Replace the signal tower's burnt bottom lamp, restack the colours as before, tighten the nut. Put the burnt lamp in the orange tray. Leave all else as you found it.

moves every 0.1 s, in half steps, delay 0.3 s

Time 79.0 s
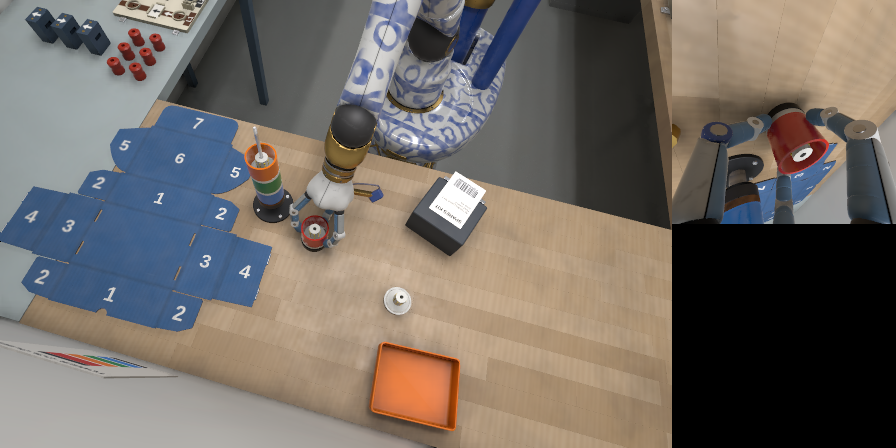C566 R498671321479591464454458422050t500476646i532518646m468519646e537558398

Rt500493500i506504500m494504500
Rt500490502i505503500m495503500
Rt500489502i504503499m496503499
Rt500492501
hold
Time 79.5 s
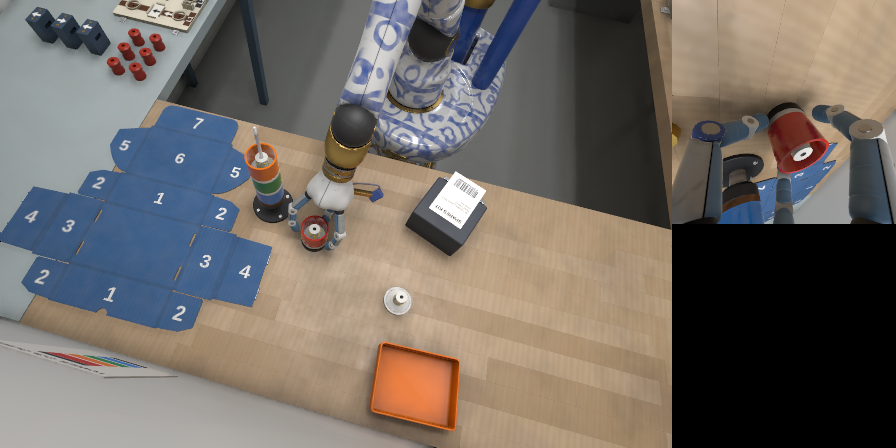C566 R498671321479591464454458422065t500470645i540522647m460523647e537558398

hold
hold
R507484512
R516466526500504500500
R525448540499508501500
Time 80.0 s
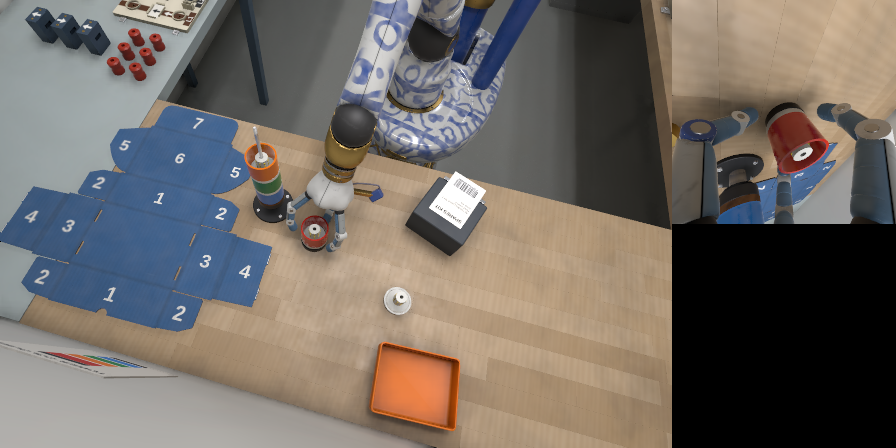C566 R498671321479591464454458422079t500459646i544525646m456526647e537558398

R528440546499508501500
R526432552500510500500
R516428553500510500500
R500424552500510500500
R483422550500510500500
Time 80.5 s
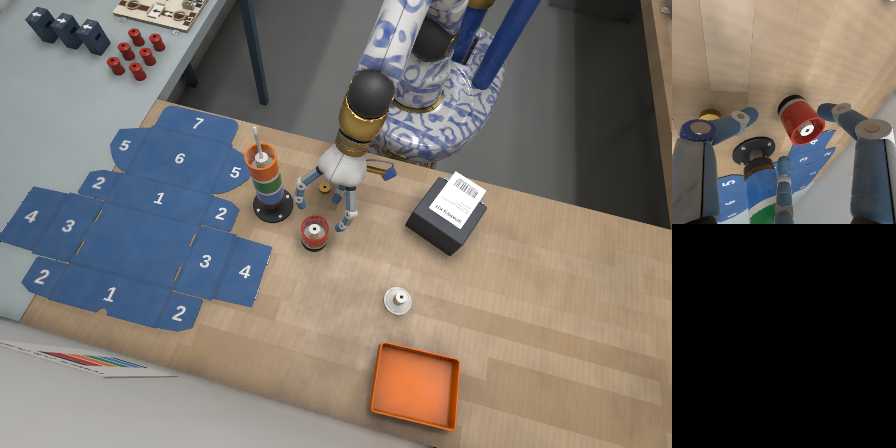C566 R503659330476590464451457424079t500459646i544525646m456526647e546553409

R463420545500510500500
R445422541500512500500
R435424535499512501500
R432432529499510501500
R433452513499510501500
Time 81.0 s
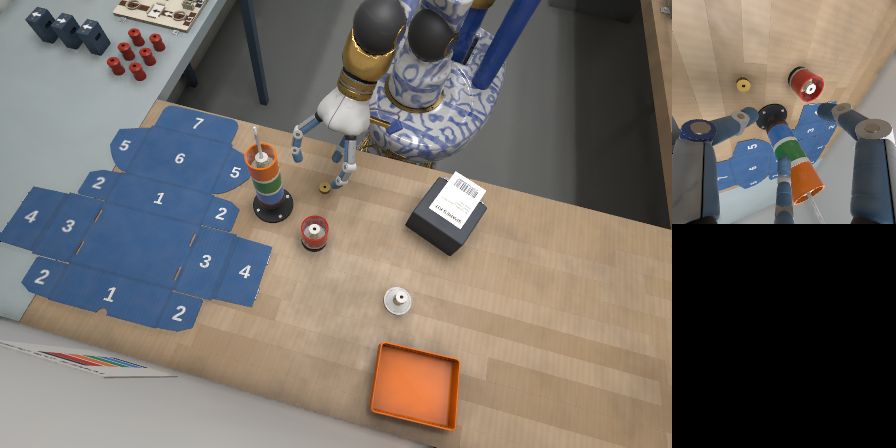C566 R499639343473590465445456429079t500459646i544525646m456526647e560550425

R435476494501510501500
R446496479501508501500
R462506476499506501500
R481508485
hold
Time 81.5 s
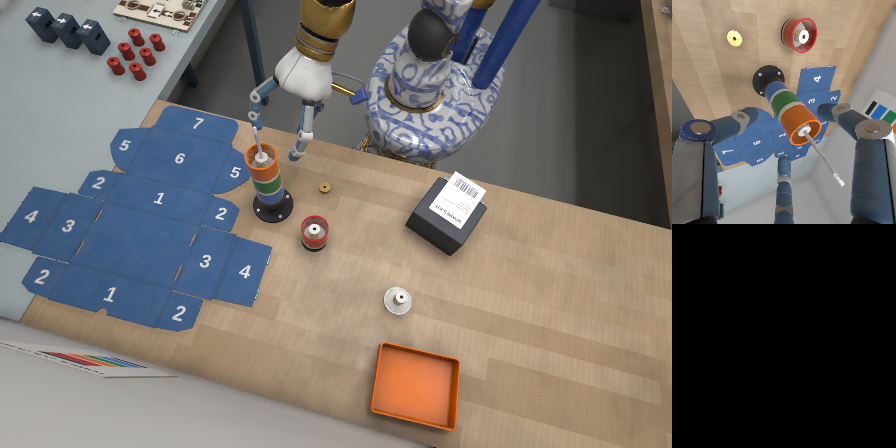C566 R482626347470590468439456435079t500459646i544525646m456526647e558550425

R499500499
hold
R500502500t500502500i497499500m502498500
R497512497t500505500i495497500m504497500
R491522492m504497500
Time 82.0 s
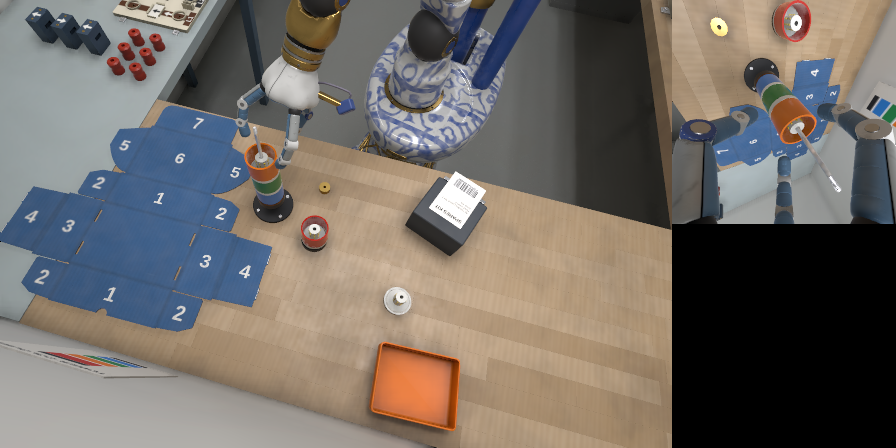C566 R478627344468589467438455436079t500459646i544525646m456526647e554550421

R488532486t500505500i496497500m504498500
R487538485t500505500i496497500m504498500
R488534489t500505500i496498500m504498500
R491526492t500505500i496498500m504498500
R496514496t500505500i496498500m504497500
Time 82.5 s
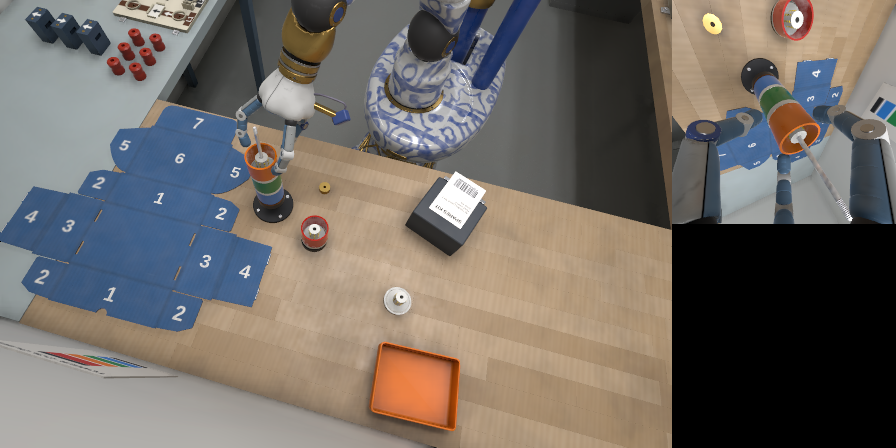C566 R476633342469589467437455436068t500464646i538522646m461523647e551551419

Rt500505500i496498500m504497500
Rt500505500i496498500m504497500
R500498500t500500501i499500500m501500500
Rt500503499i495498499m505498499
Rt500507497i490495497m510495497
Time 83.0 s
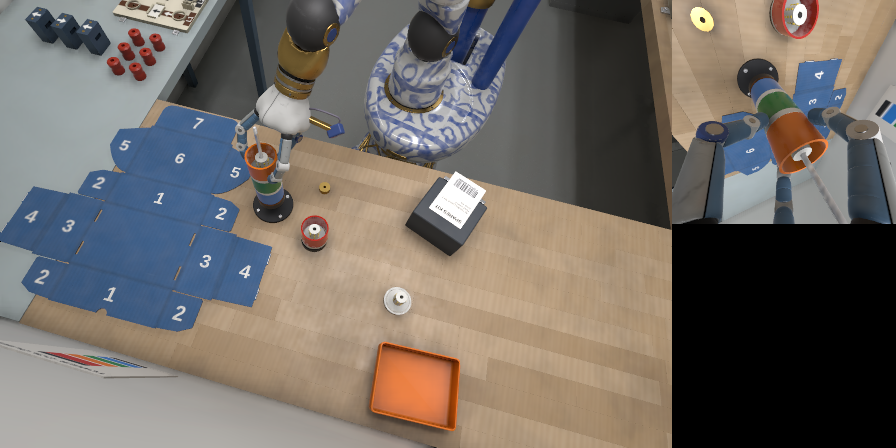C566 R475638340468589467437455436055t500472647i533519646m466519647e548551416

Rt500511496i485492496m515493496
Rt500510496i486492496
hold
hold
R499492499
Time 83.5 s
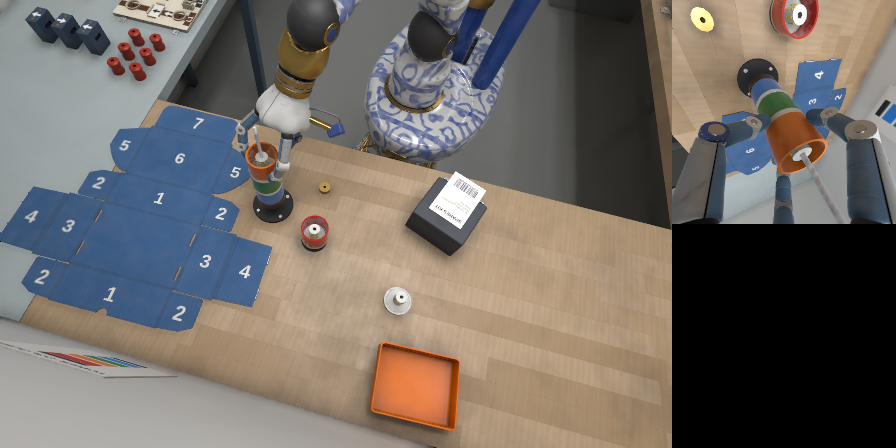C566 R475638340468589467437455436051t500474646i532518646m467518646e548551416

R499480499i486494496
R500458500
R500436500
R500416500
R500406500
R499402501
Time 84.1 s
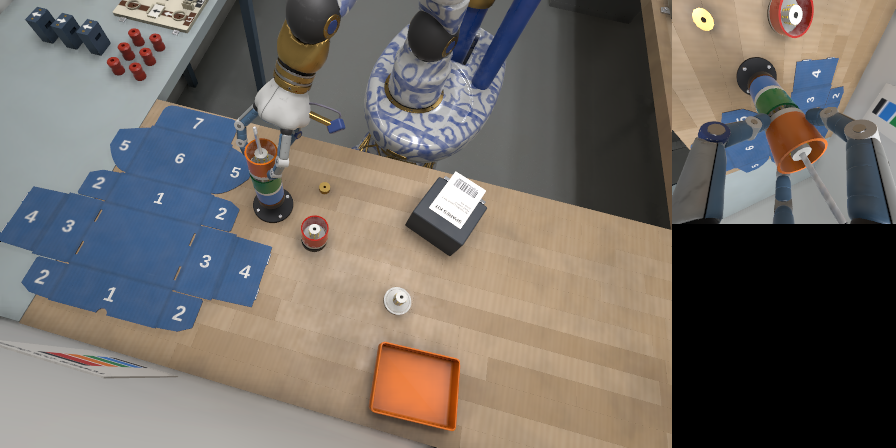C566 R475633340468589467437455437050t500474646i532517646m468517646e549551417

R500404500
R501412499
R505428494501496501500
R517462485503492500500
R530498474501490499500m514495496
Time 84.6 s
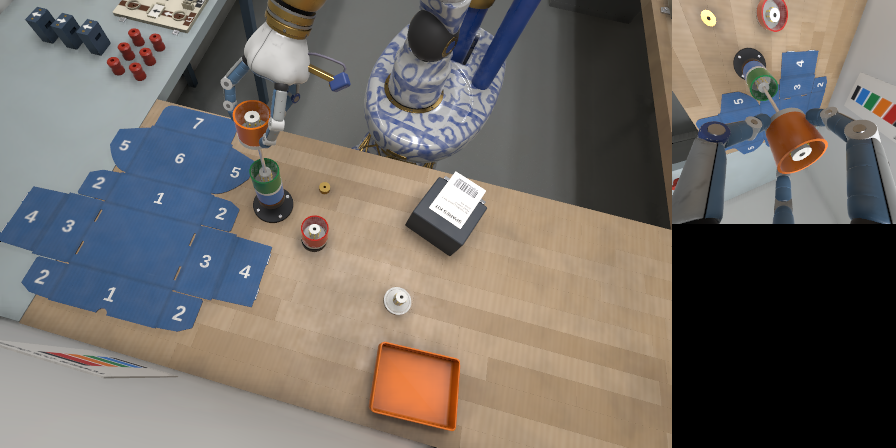C566 R475609340468589467438454436050t500474646i532518646m467518646e552550419

R544536462500488500500
R554562454500488500500
R555576456500488500500
R550582459501488499500
R544586465501488499500
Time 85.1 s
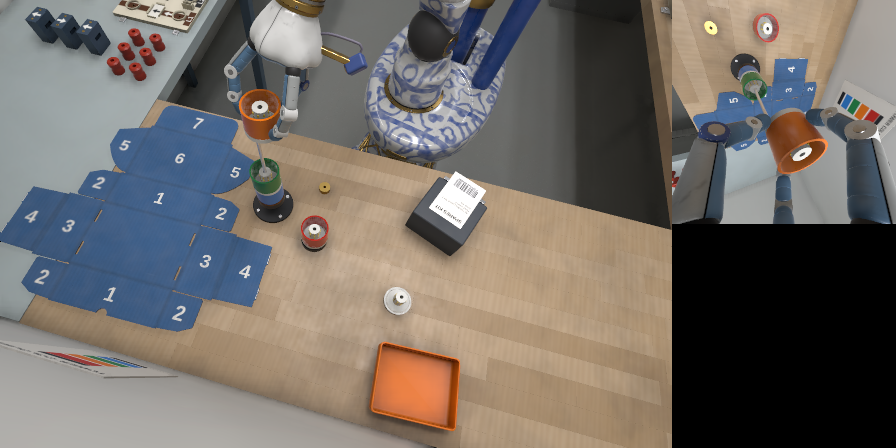C566 R481603335471589466442455432050t500474646i532518646m468518646e552550419

R537590469501488499500
R530592476499488499500
R523592481499488499500
R518592487500490500500
R512590490500494500500
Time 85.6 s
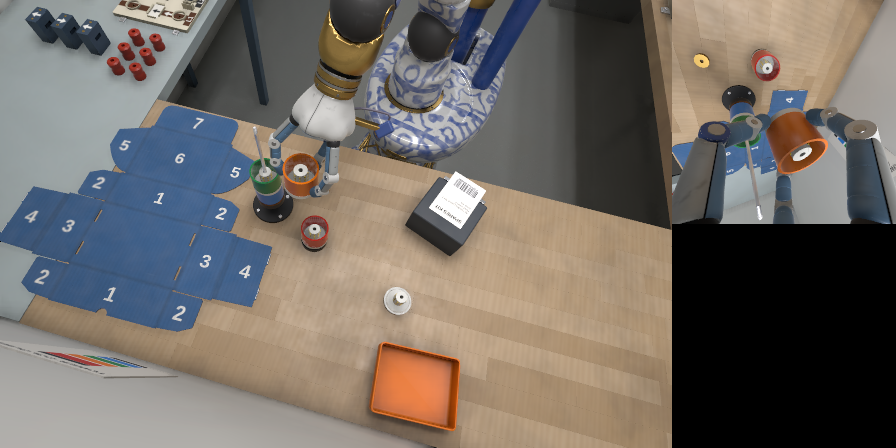C566 R494625325475590465450457425050t500474646i532518646m468518646e551551415

R507574496
R503554500
R501528501t500508497i485495496m515496496
R500510500
hold
